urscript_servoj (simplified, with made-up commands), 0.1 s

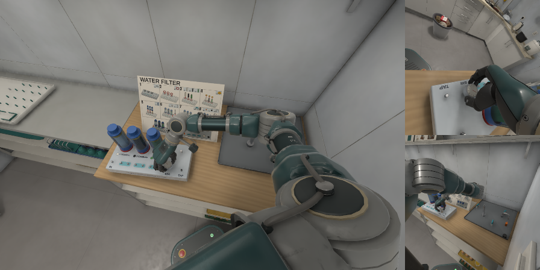R joints 49 39 -75 93 90 -59 -63, 439 -29 83, 1 -1 -100, -24 97 -1, 31, tips 15 24 124, 24 69 125, 6 71 125, -10 40 63, -21 39 57. Torso joints 827. Base. Head -27 56. Camera 118 -36 737, 50 -25 -83, -45 -89 0
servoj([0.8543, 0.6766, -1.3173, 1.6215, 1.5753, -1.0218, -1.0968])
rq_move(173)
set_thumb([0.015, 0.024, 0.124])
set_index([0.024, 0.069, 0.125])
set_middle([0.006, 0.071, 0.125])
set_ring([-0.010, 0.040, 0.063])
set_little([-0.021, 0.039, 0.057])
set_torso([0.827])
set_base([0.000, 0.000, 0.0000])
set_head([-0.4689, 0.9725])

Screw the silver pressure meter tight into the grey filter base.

servoj([0.7320, 0.7514, -1.2452, 1.7930, 1.2142, -0.8326, -0.4897])
rq_move(213)
set_thumb([0.016, 0.039, 0.121])
set_index([0.023, 0.061, 0.124])
set_middle([0.006, 0.062, 0.123])
set_ring([-0.010, 0.040, 0.061])
set_little([-0.020, 0.040, 0.054])
set_base([0.000, 0.000, 0.0001])
set_head([-0.4678, 0.9723])
